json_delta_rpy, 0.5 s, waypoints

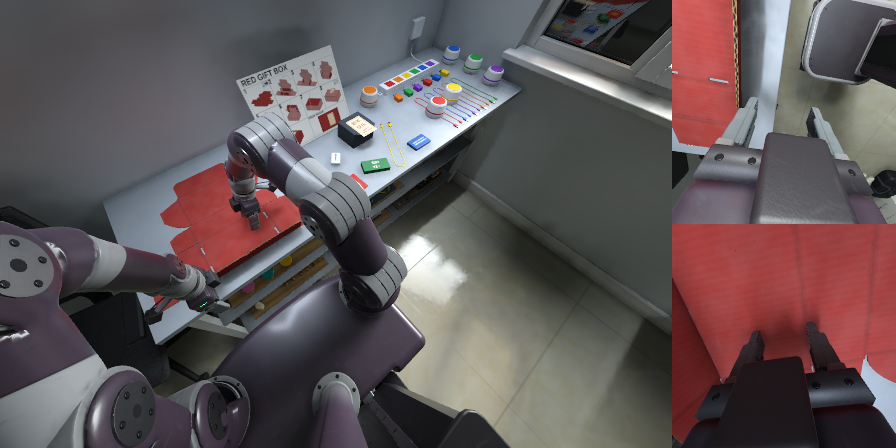R 508 -74 17, 1 21 -98, 100 -2 0, 61. L 313 117 62, 4 -4 -100, -100 3 -4, 70. Base. Camera -9 -42 706, 39 -32 -86, -63 -78 0

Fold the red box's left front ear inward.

{"right": {"position": {"x": -2.5, "y": 0.7, "z": -10.1}, "rotation": {"roll": 0.1, "pitch": 0.2, "yaw": 0.4}, "grip": 0.66}, "left": {"position": {"x": 29.7, "y": 54.0, "z": -30.1}, "rotation": {"roll": -1.9, "pitch": -3.1, "yaw": 0.4}}, "base": {"forward": -0.1, "left": -0.1, "turn_left": 0.0}}
